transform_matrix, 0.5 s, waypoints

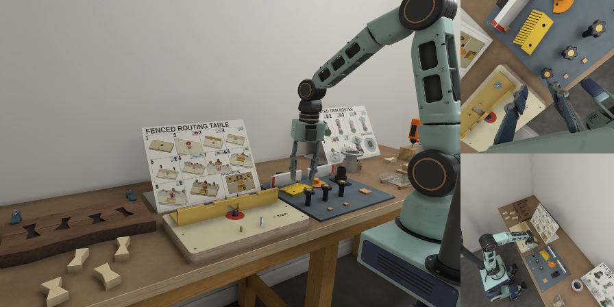R 425 40 122, 2 1 -100, -48 -87 -2, 50. Base. Camera -291 760 474, 82 -50 -28, -51 -86 2
matrix: 0.875 -0.485 0.021 0.425 -0.485 -0.875 0.009 0.040 0.014 -0.018 -1.000 0.122; gripper: 0.050
base: 0.000 0.000 0.000

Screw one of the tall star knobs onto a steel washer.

matrix: 0.866 -0.500 0.004 0.418 -0.500 -0.866 0.007 0.009 0.000 -0.008 -1.000 0.098
